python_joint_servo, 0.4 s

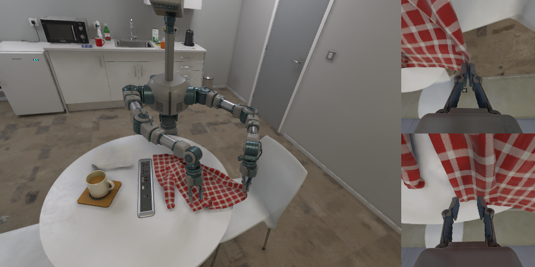R joints 101 -10 -96 39 -97 70 -143, 700 96 797, 32 9 -94, -25 97 0, 39. L joints 100 46 -88 71 82 -77 26, 685 349 815, 27 0 -96, 1 100 0, 3. Torso joints 203. Base. Camera 1241 -56 1562, -79 20 -57, 18 98 10
right.servo_j([1.764, -0.171, -1.670, 0.686, -1.698, 1.220, -2.502])
right.gripper.move(0.039)
left.servo_j([1.749, 0.795, -1.535, 1.244, 1.429, -1.342, 0.455])
left.gripper.move(0.003)
torso.move(0.203)
base.move(0.000, 0.000, 0.000)

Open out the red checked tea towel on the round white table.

right.servo_j([1.716, -0.242, -1.649, 0.485, -1.664, 1.187, -2.797])
right.gripper.move(0.036)
left.servo_j([1.749, 0.795, -1.535, 1.245, 1.429, -1.342, 0.455])
left.gripper.move(0.005)
